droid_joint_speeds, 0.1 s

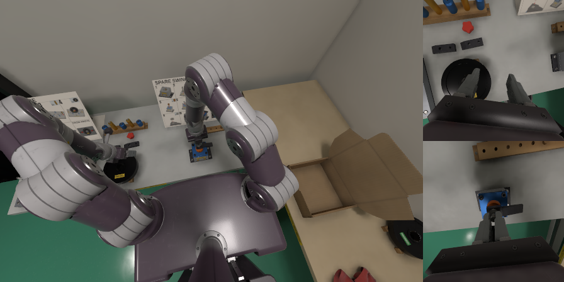R joints -28 44 12 110 -1 14 -155, 383 -20 161, 0 0 -100, 6 -100 0, 12. L joints 35 25 43 102 99 19 27, 395 335 172, 36 -14 -92, -35 -94 1, 60. Torso joints 904. Base. Camera 5 -11 900, 45 -9 -89, -20 -98 0

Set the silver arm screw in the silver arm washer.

[-0.02, 0.04, 0.02, -0.02, 0.00, -0.03, 0.02, 1.00, 0.00, 0.00, 0.00, 0.00, 0.00, 0.00, 0.00, 0.36, 0.000, 0.000, 0.000, 0.00]
